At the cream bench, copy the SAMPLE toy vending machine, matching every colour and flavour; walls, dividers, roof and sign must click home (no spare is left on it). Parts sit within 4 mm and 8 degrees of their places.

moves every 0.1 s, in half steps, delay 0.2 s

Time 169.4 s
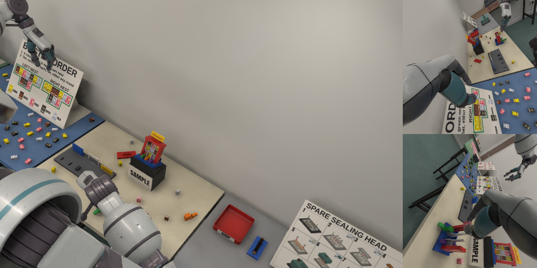C541 R451784473524588541424490565004t521540653i524572655m508556579e533757352 L366734602500600500404500528016t522468653i523416654m509446593e291693517

R499558498e492506484
R500542500
R500528500
R500516500
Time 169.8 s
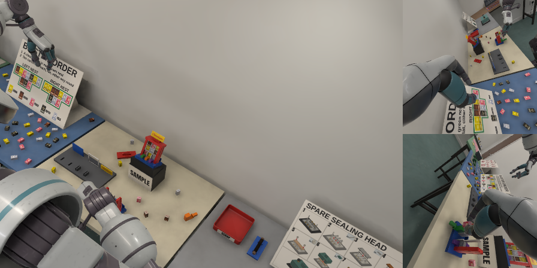C541 R450797473524588542424490565004t521540653i524572655m508556579e531759348 L366734602500600500404500528016t522468653i523416654m509446593e291693517

hold
R500502500
hold
hold
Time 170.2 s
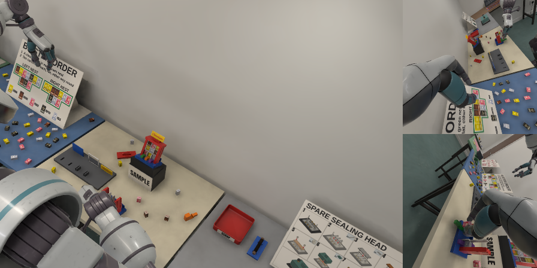C541 R450800473524587542424490565004t521540653i524572655m508556579e531759347 L366734602500600500404500528016t522468653i523416654m509446593e291693517

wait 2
R501500502500502500500
R502502503500504500500
R502504506500506500500
R502508506500506500500
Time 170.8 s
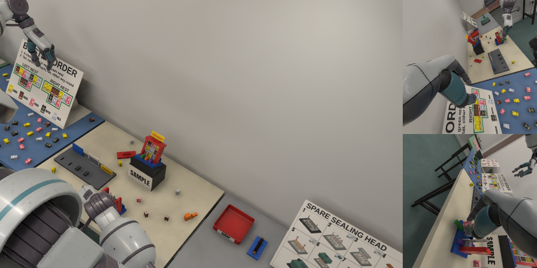C541 R451801473525588541425490566004t521540653i524572655m508556579e530760347 L366734602500600500404500528016t522468653i523416654m509446593e291693517

R502512506
R502514503
R503514501
R502514499
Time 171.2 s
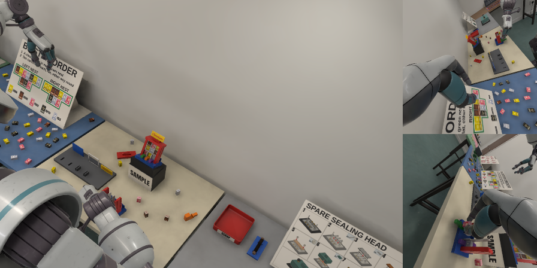C541 R451803474526588541427490568004t521540653i524572655m508556579e528762348 L366734602500600500404500528016t522468653i523416654m509446593e291693517

R502510503
R504504507500498500500
R508500509
R510500510500498500500
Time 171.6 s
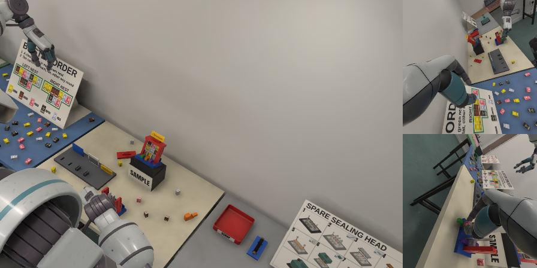C541 R452805475526588541427490567004t521540653i524572655m508556579e528762347 L366734602500600500404500528016t522468653i523416654m509446593e291693517

R508500509500498500500
R506500505
R504500502
hold
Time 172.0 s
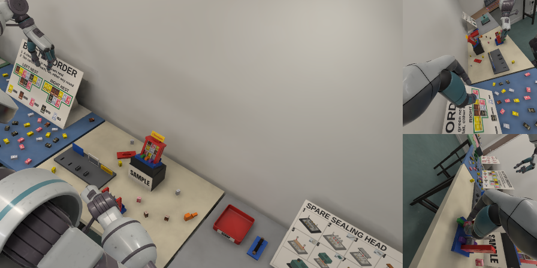C541 R453805477525588541426490566004t521540653i524572655m508556579e530760349 L366734602500600500404500528016t522468653i523416654m509446593e291693517

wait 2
Rt501504499i501496499
Rt499500500i500499500
Rt500499500i500501500
Rt500499500
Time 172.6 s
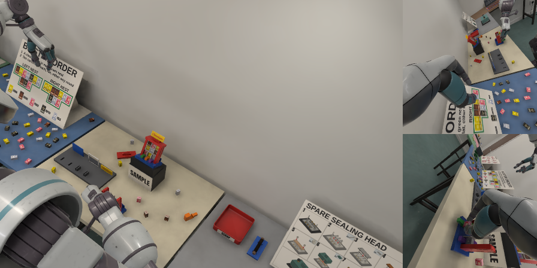C541 R454805477525588541426490566004t521539653i524572656m508556579e530760349 L366734602500600500404500528016t522468653i523416654m509446593e291693517

Ri500501500
Rt501499500i500501500
Rt500495500i499506500m500500501
Ri499508499m500501504
